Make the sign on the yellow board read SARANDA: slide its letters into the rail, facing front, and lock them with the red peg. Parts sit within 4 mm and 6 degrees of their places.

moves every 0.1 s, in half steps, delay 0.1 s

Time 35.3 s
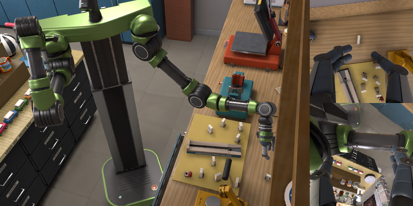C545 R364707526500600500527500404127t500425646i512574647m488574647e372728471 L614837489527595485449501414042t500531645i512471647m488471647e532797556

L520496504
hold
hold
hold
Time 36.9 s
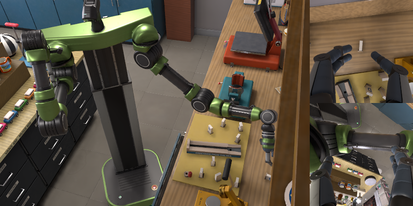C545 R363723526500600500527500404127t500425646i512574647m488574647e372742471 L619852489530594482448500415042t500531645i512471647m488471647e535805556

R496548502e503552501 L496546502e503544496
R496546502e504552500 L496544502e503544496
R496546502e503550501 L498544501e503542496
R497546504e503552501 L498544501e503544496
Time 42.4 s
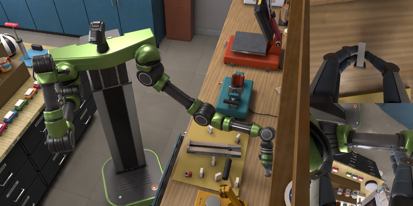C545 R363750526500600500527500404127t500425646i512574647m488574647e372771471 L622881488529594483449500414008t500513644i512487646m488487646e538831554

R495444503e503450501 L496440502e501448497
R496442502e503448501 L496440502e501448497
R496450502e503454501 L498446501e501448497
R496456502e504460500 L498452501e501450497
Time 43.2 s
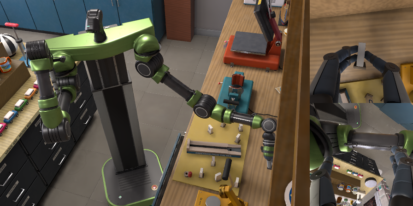C545 R363732526500600500527500404127t500425646i512574647m488574647e372754471 L622864487529594483449500414008t500513644i512487646m488487646e538815554

R496452502e504458500 L496450502t500486494m500515494e501448497
R497454504e504458498 L496450502e501448497
R495452504e502456499 L497448504e502448499
R495452503e502456499 L497448504e502448499
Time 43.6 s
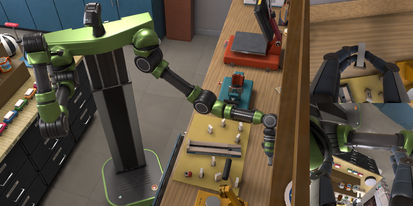C545 R363724526500600500527500404127t500425646i512574647m488574647e372746471 L621856487529594483449500414008t500513645i512487646m488487646e538807554

R495452503e502456499 L498448501e502448499
R496454502e503458501 L496452502e501450497
R496456502e504460500 L496452502e501450497
R496454502e504460498 L496452502e501450497
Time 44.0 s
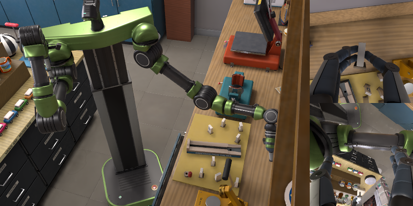C545 R363716526500600500527500404127t500425646i512574647m488574647e372738471 L622847488529594483449500414008t500513645i512487646m488487646e538799554

R496456502e502460499 L496452502e501450497
R496460502e502464499 L496458502e501450497
R495470503e504474498 L496468502e501452497
L496482502e501466497
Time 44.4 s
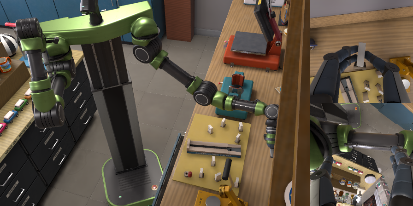C545 R363708526500600500527500404127t500425646i512574647m488574647e372730471 L622840488529594483449500414008t500513645i512487646m488487646e538791554

hold
hold
hold
L488494503499498498500
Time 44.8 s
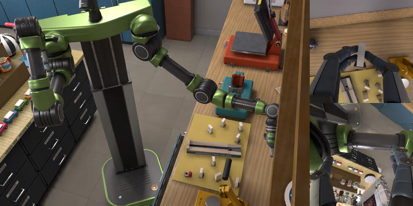C545 R363707526500600500527500404127t500425646i512574647m488574647e372728471 L621839487529594483449500414008t500513645i512487646m488487646e538787554

R497498504 L477494507499494498500
L449496514500486500500
L422496522502480499500
L398498527502474499500
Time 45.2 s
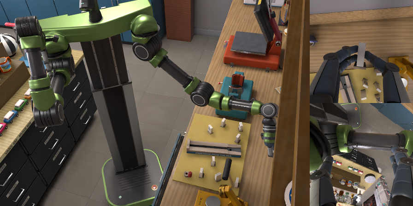C545 R364707526500600500527500404127t500425646i512574647m488574647e372728471 L617839489530594484453500412008t500513645i512487646m488487646e535793555

L382498531502470499500
L378496532502468499500
L375498531502468499500
L376502533502468499500
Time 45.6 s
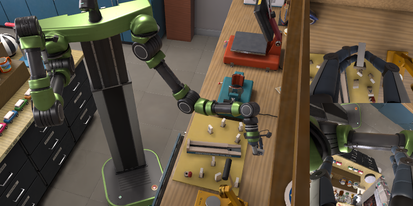C545 R363707526500600500527500404127t500425646i512574647m488574647e372728471 L597839494533594491470501405008t500513645i512487646m488487646e518812561

L376510533502470499500
L378528532504470498500
L378550532504470500500
L377572531504472500500
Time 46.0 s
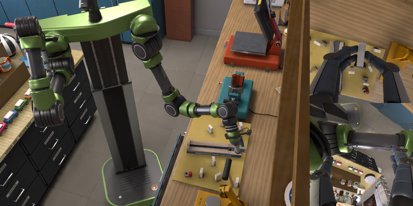C545 R363707526500600500527500404127t500425646i512574647m488574647e373728471 L576842500535594499488503401008t500513645i512487646m488487646e500823567

L377588531503472501500
L378602532502474499500
L378610532502474499500
L379612534503476501500
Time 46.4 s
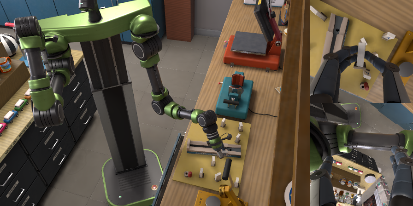C545 R363707526500600500527500404127t500425646i512574647m488574647e373728471 L555858505535594506505505400008t500513645i512487646m488487646e481831578

L381608533503478501500
L389600532503480501500
L399588526502484499500
L427566520500488500500
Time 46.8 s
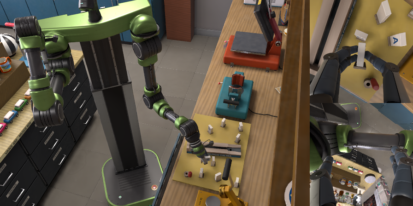C545 R363707526500600500527500404127t500425646i512574647m488574647e373728471 L535877511533594512518507402008t500513645i512487646m488487646e467833593

L455548513500492500500
L479534508t500486495i500515494
L493528503
L499520503
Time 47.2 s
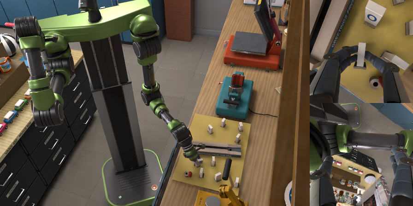C545 R363707526500600500527500404127t500425646i512574647m488574647e373728471 L527885513533593514523507403008t500513645i512488646m488488646e464833599

L501512502
L501506502
hold
hold
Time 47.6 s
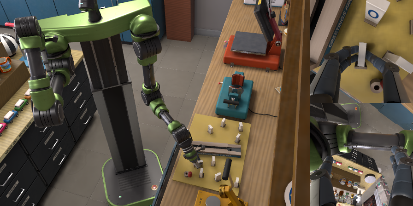C545 R363707526500600500527500404127t500425646i512574647m488574647e373728471 L527888513533593514523507403008t500514645i512488646m488488646e464833599

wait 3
L501500502
hold
L501500502
hold
hold
L499498503t500492497i500507497m500507497
L500498504501502502500t500501500i500501500m500501500
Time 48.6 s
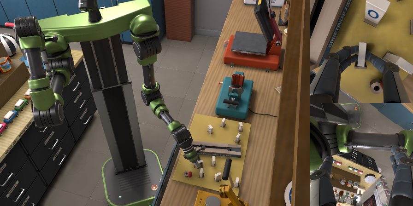C545 R363707526500600500527500404127t500425646i512574647m488574647e373728471 L527888513533593514523507403009t500514645i512488646m488488646e464833599

Lt500502500i500498500m500499500
Lt500502500i500497500m500497500
L499494503t500503500i500496500m500496500
L499488503t500506500i500494500m500493500
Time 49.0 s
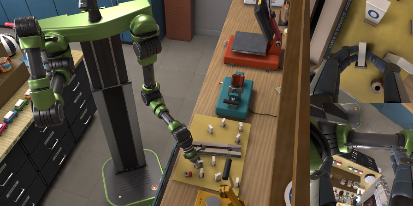C545 R363707526500600500527500404127t500425646i512574647m488574647e373728471 L527888513532594514522507403014t500517646i512486646m488486647e464833599

L499476503t500505500
L499464503
L499454503i500498500
L500452500
